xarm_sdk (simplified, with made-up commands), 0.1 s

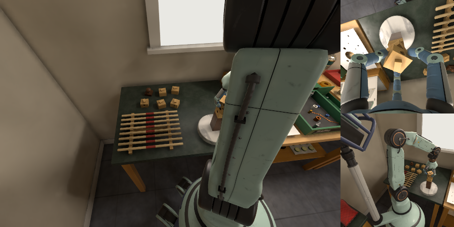R 101 -338 224, 1 0 -100, 100 1 1, 52, tips 0 -32 146, 31 17 146, -30 17 146. Base. Head -52 51. Camera 22 150 682, 39 -49 -78, -79 -62 0
arm.set_servo_cartesian([100.8, -337.9, 223.7, 179.5, 0.0, 90.7])
arm.set_gripper_position(311)
arm.move_thumb(0.0, -32.0, 146.0)
arm.move_index(30.9, 17.0, 146.3)
arm.move_middle(-30.3, 17.1, 146.1)
base.move(0.0, 0.0, 0.0)
head.move(-51.9, 51.1)

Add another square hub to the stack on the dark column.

arm.set_servo_cartesian([100.8, -337.9, 240.7, 179.5, 0.0, 90.7])
arm.set_gripper_position(355)
arm.move_thumb(0.0, -36.0, 146.0)
arm.move_index(33.9, 19.0, 146.2)
arm.move_middle(-33.3, 19.1, 146.1)
base.move(-0.1, 0.0, 0.0)
